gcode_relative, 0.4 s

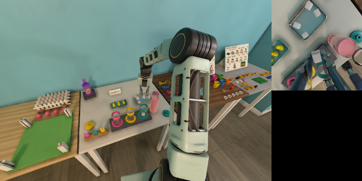R 574 -31 167, 1 0 -100, -31 -95 0, 23. Base. Camera 3 122 740, 74 -12 -66, -16 -99 0

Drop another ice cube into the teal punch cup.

G91 G1 X-59.9 Y11.8 Z-3.3 A0.3 B-0.3 C11.7 S20.0
